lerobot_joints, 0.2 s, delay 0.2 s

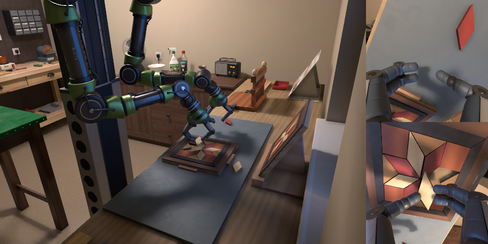R joints -54 -4 100 -25 -63 -140, 359 89 64, 1 0 -100, -95 -32 -1, 21, tips 0 -19 129, 12 19 131, -12 19 130. L joints 17 -24 116 -13 -53 -161, 358 324 59, 0 0 -100, 85 53 1, 31, tips 0 25 130, 12 -24 131, -12 -24 131. Torso joints 786. Base. Camera 785 -806 581, -45 80 -39, 88 47 -5
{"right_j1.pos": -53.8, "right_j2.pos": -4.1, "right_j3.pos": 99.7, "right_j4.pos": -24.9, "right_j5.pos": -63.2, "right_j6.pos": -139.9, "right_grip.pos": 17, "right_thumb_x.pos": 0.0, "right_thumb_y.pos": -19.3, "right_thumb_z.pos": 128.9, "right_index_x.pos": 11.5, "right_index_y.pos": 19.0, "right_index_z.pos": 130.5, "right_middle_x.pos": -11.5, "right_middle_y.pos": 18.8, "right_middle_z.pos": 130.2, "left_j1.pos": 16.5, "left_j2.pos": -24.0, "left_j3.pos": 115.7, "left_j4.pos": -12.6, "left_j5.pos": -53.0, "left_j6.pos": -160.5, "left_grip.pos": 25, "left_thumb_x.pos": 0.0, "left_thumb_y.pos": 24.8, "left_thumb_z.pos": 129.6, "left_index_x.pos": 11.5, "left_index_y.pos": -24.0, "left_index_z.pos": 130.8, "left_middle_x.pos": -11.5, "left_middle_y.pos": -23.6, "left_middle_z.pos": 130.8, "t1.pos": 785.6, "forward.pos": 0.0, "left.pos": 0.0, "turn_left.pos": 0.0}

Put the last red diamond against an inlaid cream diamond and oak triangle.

{"right_j1.pos": -54.2, "right_j2.pos": -2.5, "right_j3.pos": 98.1, "right_j4.pos": -23.6, "right_j5.pos": -62.9, "right_j6.pos": -141.8, "right_grip.pos": 5, "right_thumb_x.pos": 0.0, "right_thumb_y.pos": -13.3, "right_thumb_z.pos": 126.1, "right_index_x.pos": 11.5, "right_index_y.pos": 14.1, "right_index_z.pos": 128.5, "right_middle_x.pos": -11.5, "right_middle_y.pos": 15.2, "right_middle_z.pos": 128.5, "left_j1.pos": 23.0, "left_j2.pos": -20.6, "left_j3.pos": 113.3, "left_j4.pos": -10.6, "left_j5.pos": -54.1, "left_j6.pos": -163.1, "left_grip.pos": 25, "left_thumb_x.pos": 0.0, "left_thumb_y.pos": 25.0, "left_thumb_z.pos": 129.7, "left_index_x.pos": 11.5, "left_index_y.pos": -23.2, "left_index_z.pos": 130.7, "left_middle_x.pos": -11.5, "left_middle_y.pos": -23.7, "left_middle_z.pos": 130.7, "t1.pos": 785.6, "forward.pos": 0.0, "left.pos": 0.0, "turn_left.pos": 0.0}
